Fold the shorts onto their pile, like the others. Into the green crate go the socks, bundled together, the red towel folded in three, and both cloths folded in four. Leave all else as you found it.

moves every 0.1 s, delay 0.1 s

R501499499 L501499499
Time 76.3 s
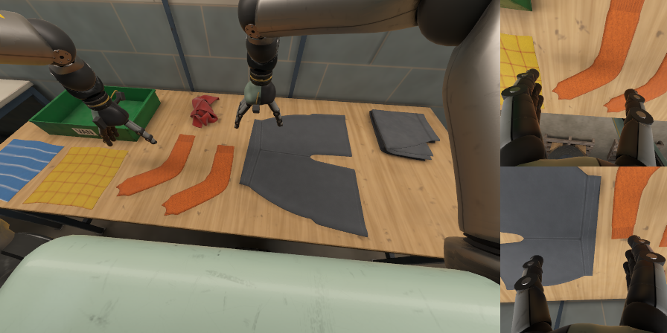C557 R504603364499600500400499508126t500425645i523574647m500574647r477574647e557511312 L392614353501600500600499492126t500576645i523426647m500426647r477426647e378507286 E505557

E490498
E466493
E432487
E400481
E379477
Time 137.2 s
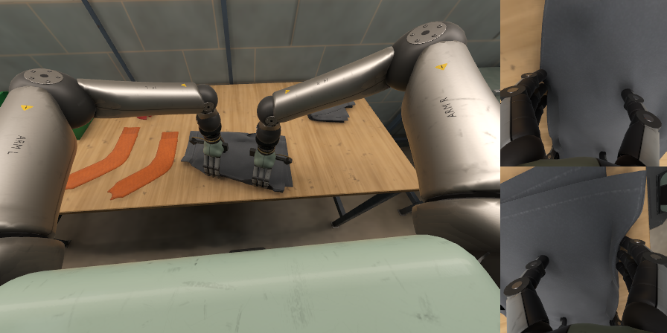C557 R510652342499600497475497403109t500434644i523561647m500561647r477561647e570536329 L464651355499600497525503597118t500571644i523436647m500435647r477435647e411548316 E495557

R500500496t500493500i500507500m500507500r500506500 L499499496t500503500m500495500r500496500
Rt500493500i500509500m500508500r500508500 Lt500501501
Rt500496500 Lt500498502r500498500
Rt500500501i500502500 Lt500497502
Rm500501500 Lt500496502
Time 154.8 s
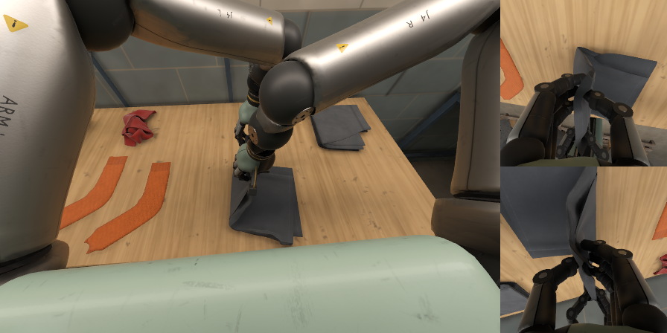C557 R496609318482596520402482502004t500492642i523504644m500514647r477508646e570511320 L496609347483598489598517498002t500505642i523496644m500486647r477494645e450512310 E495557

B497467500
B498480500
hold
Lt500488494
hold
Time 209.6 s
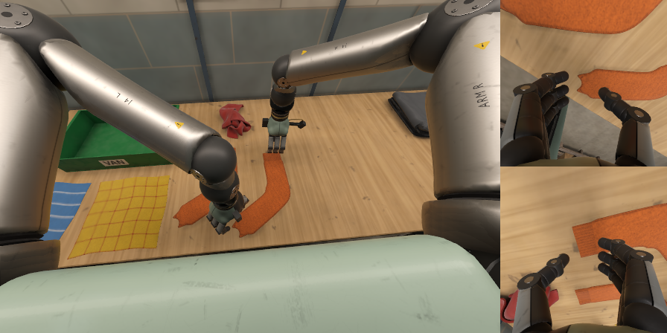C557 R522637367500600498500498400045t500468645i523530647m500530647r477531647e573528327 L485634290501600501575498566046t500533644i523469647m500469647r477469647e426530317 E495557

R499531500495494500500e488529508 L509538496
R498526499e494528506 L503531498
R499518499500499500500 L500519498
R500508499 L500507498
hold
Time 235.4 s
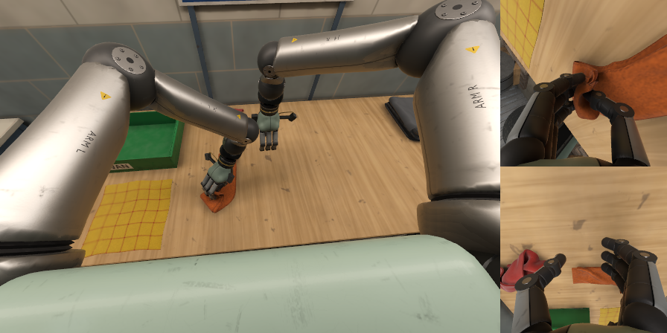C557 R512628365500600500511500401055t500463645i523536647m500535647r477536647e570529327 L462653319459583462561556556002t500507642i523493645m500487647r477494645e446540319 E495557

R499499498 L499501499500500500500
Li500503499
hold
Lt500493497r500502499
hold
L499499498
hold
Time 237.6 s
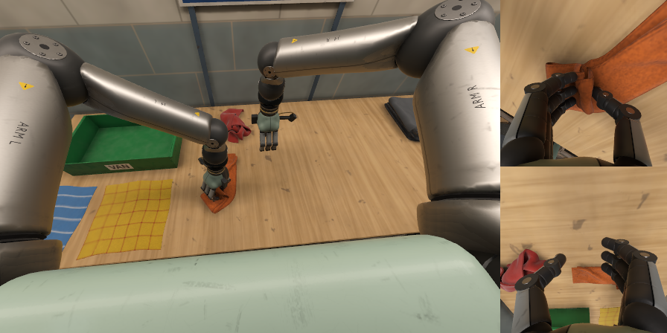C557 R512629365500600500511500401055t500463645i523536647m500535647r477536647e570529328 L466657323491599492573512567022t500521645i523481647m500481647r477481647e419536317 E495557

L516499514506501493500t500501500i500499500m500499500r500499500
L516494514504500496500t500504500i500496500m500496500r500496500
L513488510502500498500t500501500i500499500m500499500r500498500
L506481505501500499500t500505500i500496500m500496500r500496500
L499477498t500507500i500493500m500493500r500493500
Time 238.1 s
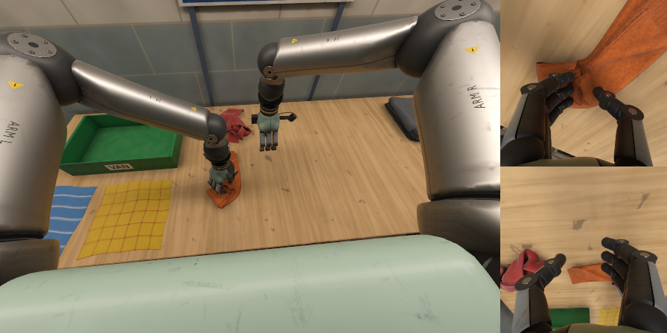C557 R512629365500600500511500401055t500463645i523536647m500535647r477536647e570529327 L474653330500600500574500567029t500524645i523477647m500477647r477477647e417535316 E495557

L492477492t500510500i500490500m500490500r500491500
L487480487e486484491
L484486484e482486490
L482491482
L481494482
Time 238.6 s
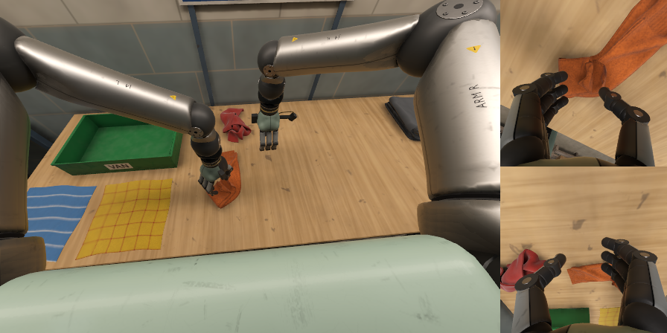C557 R512628365500600500511500401055t500463645i523536647m500535647r477536647e570529328 L468643325500600500574500567049t500534645i523467647m500467647r477468647e411526312 E495557

L480497481
L480498482
L481499482e478504491
L486499486e480509493
L492499491e487509496
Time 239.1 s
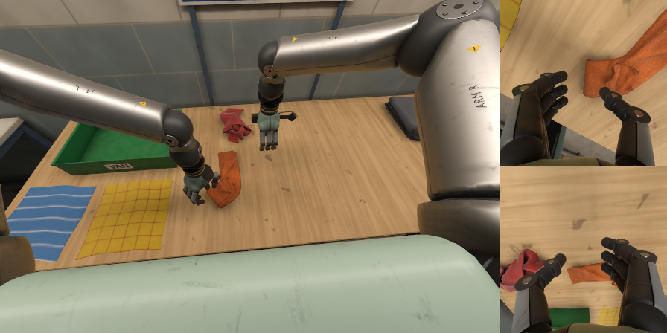C557 R512628366500600500511500401055t500463645i523536647m500535647r477536647e570529328 L458642315500600500574500567050t500534645i523467647m500467647r477468647e399526306 E495557

L496500495
hold
hold
hold
hold
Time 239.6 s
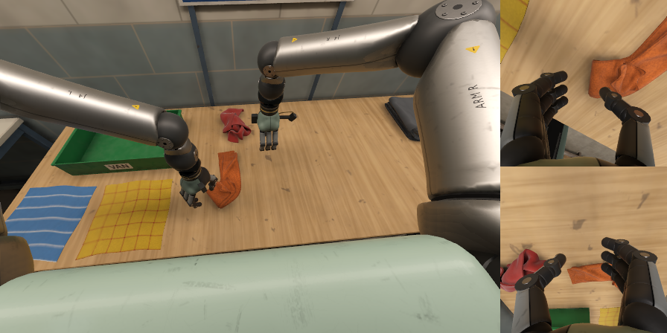C557 R512628366500600500511500401055t500463645i523536647m500535647r477536647e570529328 L456642314500600500574500567050t500534645i523467647m500467647r477468647e396528305 E495557

hold
L504501501501500499500
L508504502502500498500t500499500i500501500m500501500
L512509504503500497500
L514514505504500496500
L512518503504500496500
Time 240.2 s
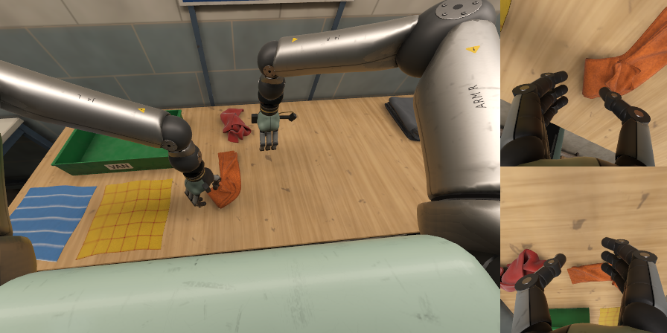C557 R512628366500600500511500401055t500463645i523536647m500535647r477536647e570529328 L460645316503600503574495567049t500534645i523468647m500467647r477468647e397530307 E495557

L508520502504500496500
L504521501503500497500
L501521499
L500517498
L500510499e497514500
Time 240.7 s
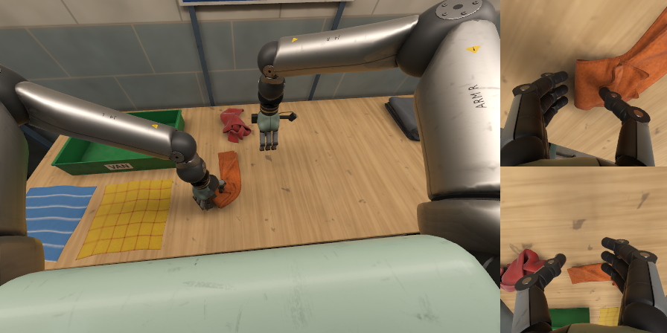C557 R512628366500600500511500401055t500463645i523536647m500535647r477536647e571529328 L463656317508599508573489567048t500534645i523468647m500468647r477468647e397540309 E495557

L500504499e496508499
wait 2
Lt500501500
hold
L500501499
L500502499
hold
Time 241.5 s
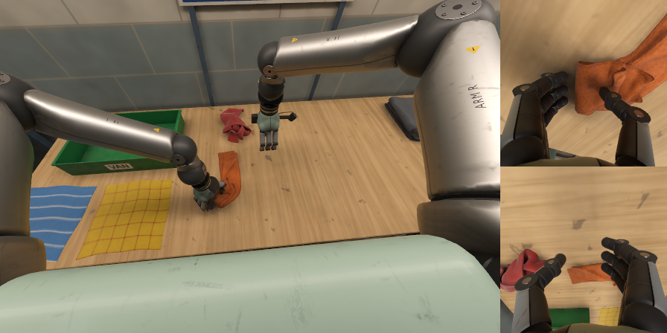C557 R512628366500600500511500401055t500463645i523536647m500535647r477536647e570529328 L463658317508599508573488567048t500534645i523468647m500468647r477468647e396543309 E495557

hold
L501501500t500499500i500501500r500501500
L502501501500500500500t500496499i500502499m500502499r500502499
L502501501t500492498i500505499m500505499r500505499
L502501501500500500500t500492498
L502501501500500500500t500489498i500506499m500506499r500506499
L501500500500500500500t500502502i500500501m500500501r500500501
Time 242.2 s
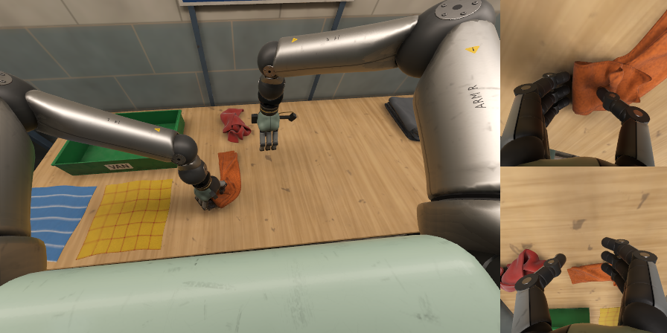C557 R512628366500600500511500401055t500463645i523536647m500535647r477536647e570529328 L464659318509599508573488567040t500529643i523471646m500471646r477471646e396544309 E495557

L501500500t500500502i500502501m500502501r500502501
L501500500501500500500t500498502i500503501m500503501r500503501
L502501501i500505500m500505500r500505500
L502501501500500499500t500497501i500505500m500505500r500505500
L502501501500500499500t500496500i500505500m500505500r500505500
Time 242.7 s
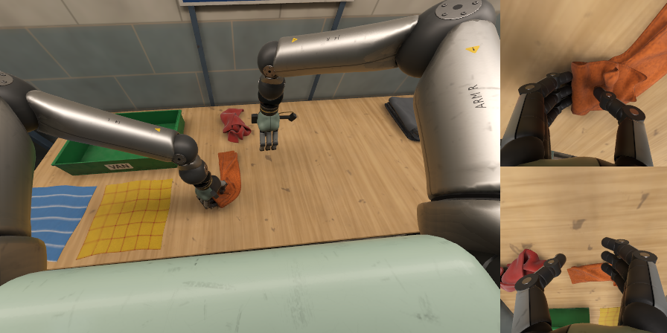C557 R512628366500600500511500401055t500463645i523536647m500535647r477536647e570529328 L465658319510599510573486567031t500524644i523476647m500476647r477476647e397544309 E495557

L502501500t500496500i500505500m500505500r500505500
L502501500501500500500i500505500m500505500r500505500
L502501500501500499500i500502500m500502500r500501500
L502501500501500499500t500494498i500504499m500504499r500504499
L501501500501500499500t500489496i500506498m500506498r500506498
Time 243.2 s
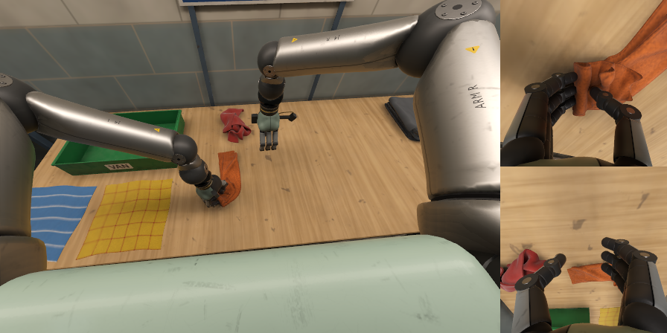C557 R512628366500600500511500401055t500463645i523536647m500535647r477536647e570529328 L466658320512599511573483566019t500519644i523482647m500482647r477482647e396544309 E495557

L501501500t500489496i500506498m500506498r500506498
Li500505498m500505498r500505498
Lt500494498m500504499r500503499
Lt500495499i500503500r500503500
hold
Lt500495499i500502500m500504499
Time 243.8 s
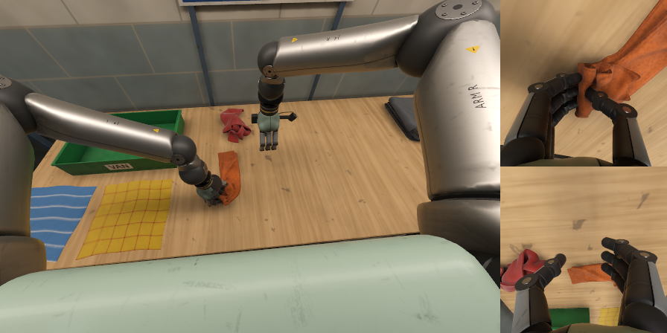C557 R512628366500600500511500401055t500463645i523536647m500535647r477536647e570529328 L466658320513598512573482566006t500510642i523489645m500486645r477489645e395545308 E495557

Lt500494498i500502499m500505499r500502499
Li500503499r500502499
Lm500506499r500503500
Lr500502500
Lt500494498
Lr500502499
L500498499498498502500t500493498i500502500m500506498
L500495499497496503500
L501492501494494506500
L502489502492492508500t500493497i500503499m500507498r500503500
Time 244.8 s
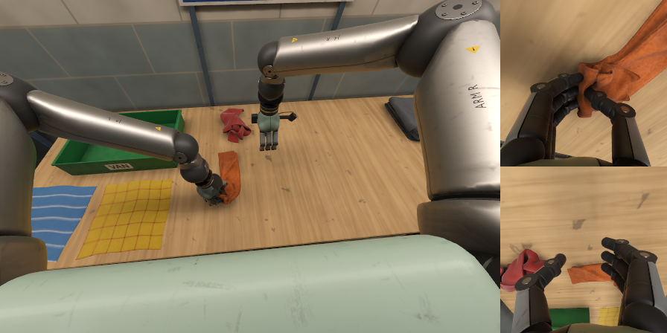C557 R512628366500600500511500401055t500463645i523536647m500535647r477536647e570529328 L466658320511599510571485569005t500509642i523491645m500487646r477491645e397544309 E495557

L503486504492491508500
L503485505492491507500t500493497
L504484507493490506500i500503499r500502499
L504484510494488505500m500508497
L504484512494487505500
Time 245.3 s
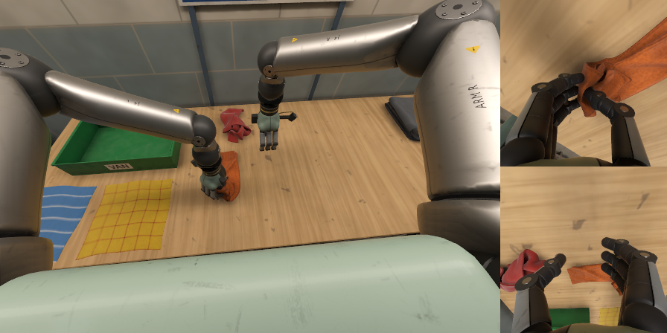C557 R512628365500600500511500401055t500463645i523536647m500535647r477536647e570529327 L467651322498600496559505580004t500508642i523492645m500486647r477492645e408539314 E495557

L505486514494487504500
L506488515494487503500
L506490516494487503500
L507493517493488503500
L506497516493488502500
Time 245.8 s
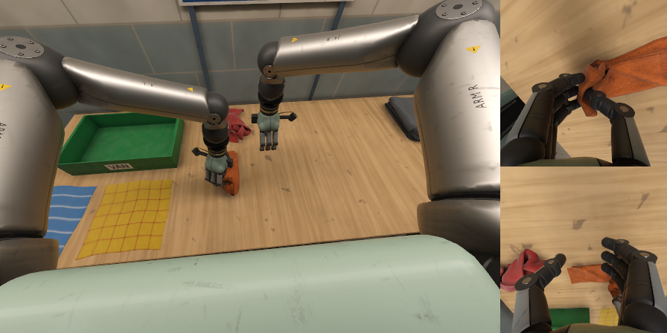C557 R512628365500600500511500401055t500463645i523536647m500535647r477536647e570529327 L470644330493598483537518591004t500508642i523493645m500486647r477493644e416537316 E495557

L506500516494487502500e521505505
L506501515494487502500e526503505
L505502515494488502500e524502504
L504506514494488501500e524508504
L503509512493487500500
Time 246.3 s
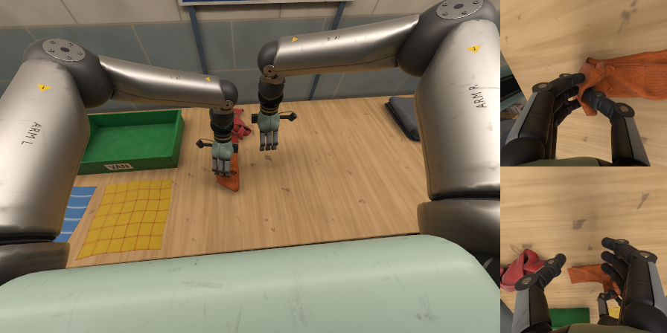C557 R512628365500600500511500401055t500463645i523536647m500535647r477536647e570529327 L473643339495595468514532594004t500508642i523493645m500486647r477493644e427538318 E495557

L502511509493487500500
L501514506494487500500
L501515504494488500500
L500512502495491500500
L500507500497494500500
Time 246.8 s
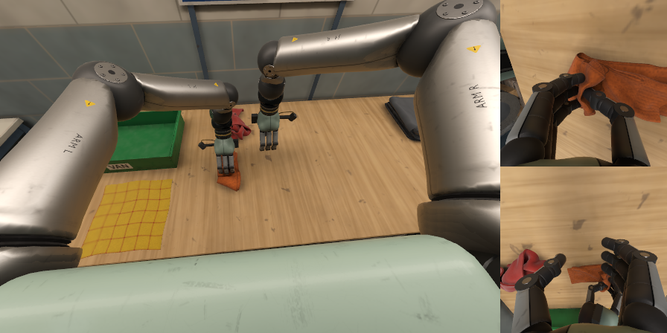C557 R512628365500600500511500401055t500463645i523536647m500535647r477536647e570529327 L475650344504590456492544589004t500507642i523493644m500486647r477493644e435548320 E495557

hold
hold
hold
L499500499502500500500t500495498i500501500m500508498
L499501499504500500500t500500501i500498501m500505499r500498501
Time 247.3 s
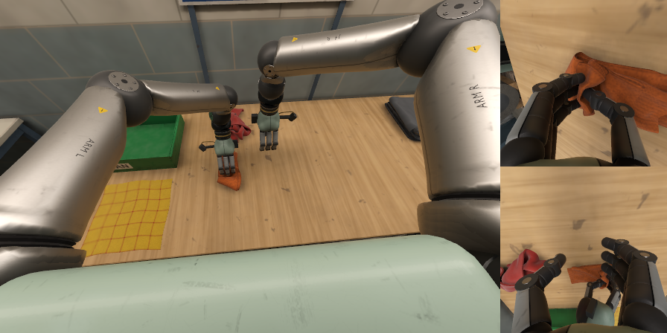C557 R512628365500600500511500401055t500463645i523536647m500535647r477536647e570529327 L475652345506588454487547587004t500507642i523493644m500486647r477493644e437550320 E495557

L499501499507500501500t500509502i500491502m500499499r500492502
L499501500509500501500t500507503i500494502m500500499r500494502
L499501501510500501500t500510502i500492501m500497500r500493501
L499501502511500502500t500506501i500498500m500499500r500497500
L500500502511500502500t500506500i500495500m500496500r500495500
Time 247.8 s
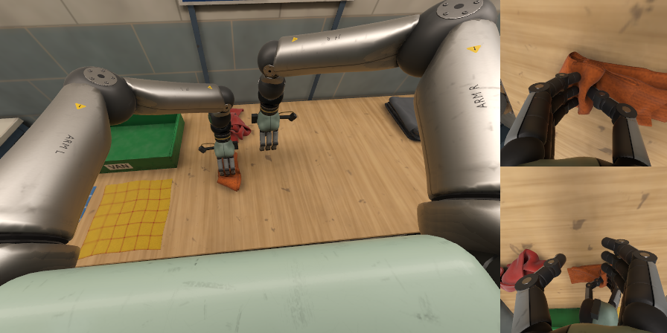C557 R512628365500600500511500401055t500463645i523536647m500535647r477536647e570529327 L474653346505594466486535593012t500515645i523486647m500485646r477486646e428548319 E495557

L499500502511500501500t500501500i500499500m500499500r500499500
L500500503512500501500t500503500i500496500m500496500r500496500
L499499504511500501500t500501500i500498500m500498500r500498500
L499499505511500501500t500505500i500495500m500495500r500495500
L498499508511500502500t500501500i500498500m500499500r500499500
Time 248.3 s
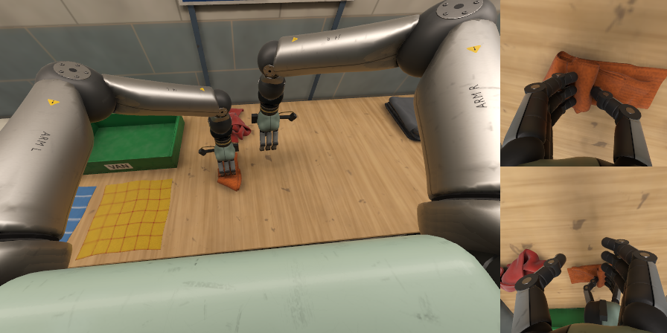C557 R512628365500600500511500401055t500463645i523536647m500535647r477536647e570529327 L474654348502599486486514598021t500520645i523482646m500481647r477481646e421546318 E495557

L498498514508500501500t500504500i500496500m500496500r500496500
L497496518506501501500t500502500i500498500m500499500r500499500
L497488515t500505500i500496500m500496500r500496500
L499479508501501500500t500501500i500499500m500499500r500499500
L501474498501502500500t500504500i500496500m500496500r500496500
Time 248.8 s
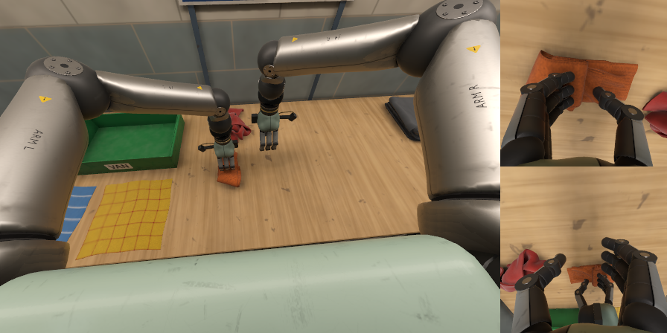C557 R512628365500600500511500401055t500463645i523536647m500535647r477536647e570529327 L473652356500600500486500599029t500524645i523477646m500477647r477477647e420543318 E495557

L502476489500504500500t500501500i500499500m500499500r500499500
L503480483500505500500t500504500i500496500m500496500r500496500
L505486478500506500500t500501500i500499500m500499500r500499500
L506491475500507500500t500504500i500496500m500496500r500496500e498492498
L506494474500507500500t500501500i500499500m500499500r500499500e498492498
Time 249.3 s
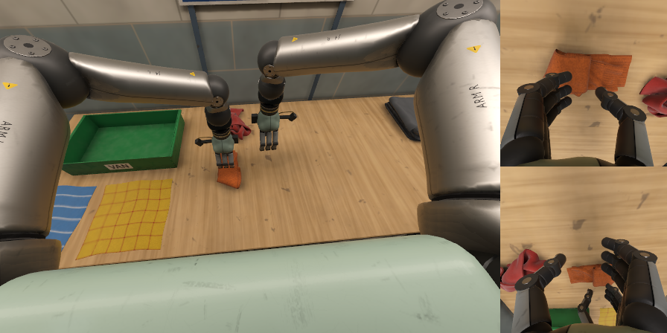C557 R512628365500600500511500401055t500463645i523536647m500535647r477536647e570529327 L474641351500600500494500600037t500528645i523473647m500473647r477474647e417536316 E495557

L506497473499507500500t500504500i500496500m500496500r500496500
L506498474499506500500t500507500i500494500m500494500r500493500
L504499480500504500500t500510500i500491500m500491500r500490500
L502499487500503500500
L501500493r500496500
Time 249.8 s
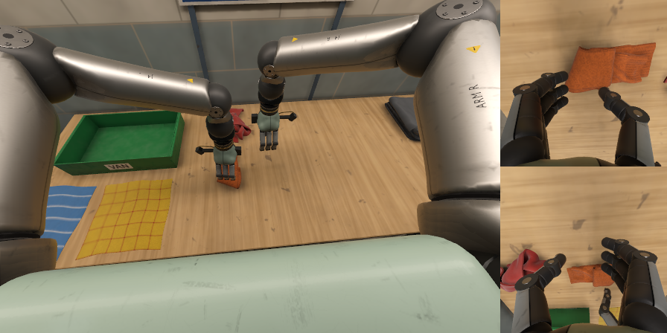C557 R512628365500600500511500401055t500463645i523536647m500535647r477536647e570529327 L478639338500600500505500600050t500534645i523467647m500467647r477466647e415533315 E495557

hold
hold
Li500499500m500499500
Lt500500499i500499500m500500499
L499503497502502500500i500500501m500500499
L499508495504504499500t500498500i500502500m500502500r500502500
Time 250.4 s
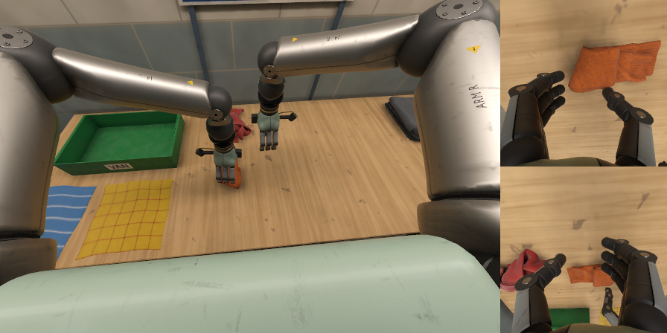C557 R512628365500600500511500401055t500463645i523536647m500535647r477536647e570529327 L478639336500600500507500600059t500539645i523463647m500463647r477463647e415534315 E495557

L498514492507506499500t500497500
L497518491509507499500t500499500m500501501r500501500
L499520492508507499500t500498500i500502500m500501500r500501500
L499522495507506499500t500499500i500501500
L500522498504504499500
